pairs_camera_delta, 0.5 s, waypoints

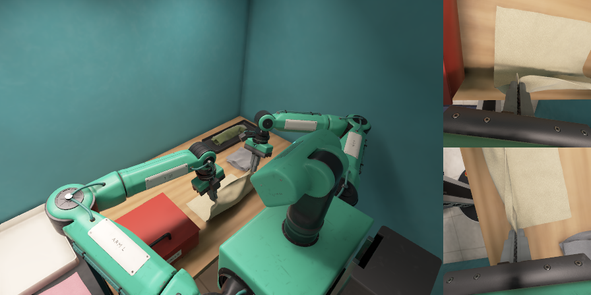R 133 87 1083, -17 92 35, -65 -37 66, 2. L -30 180 950, 15 74 65, 74 -53 42, 2. Base. Camera 841, 3 -79 -61

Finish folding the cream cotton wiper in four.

R: position x=-47 y=-8 z=+56 rotation rx=-1.8 ry=+2.1 rz=-7.0 grip=+1 | L: position x=-48 y=-8 z=+56 rotation rx=-4.3 ry=-2.0 rz=-0.4 grip=+1 | base forward=+0 left=+0 turn_left=+0.0
